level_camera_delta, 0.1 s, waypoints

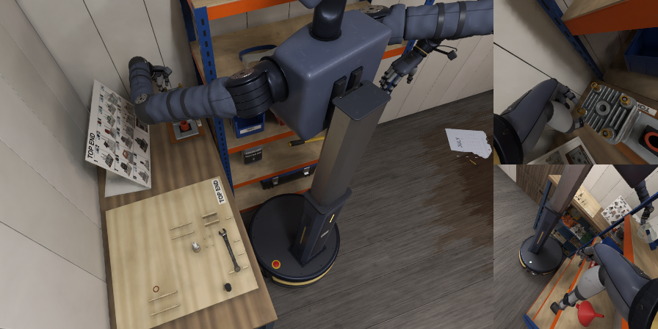R 576 893 955, 0 100 0, -88 0 -47, 96, tips 15 -12 123, 21 106 124, 4 106 125, -13 107 122, -28 104 102. L -395 945 1043, 0 100 0, -17 0 -99, 17, tips 15 -25 124, 15 -70 125, 6 -43 74, -10 -40 66, -21 -40 59. Base. Camera 1135, -3 83 55, 100 4 0

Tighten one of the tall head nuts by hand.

R500500501500499500500t500500500i500500500m500500500 L500500500500499500501t499500499i500501500r500500500l499500499 B500500501
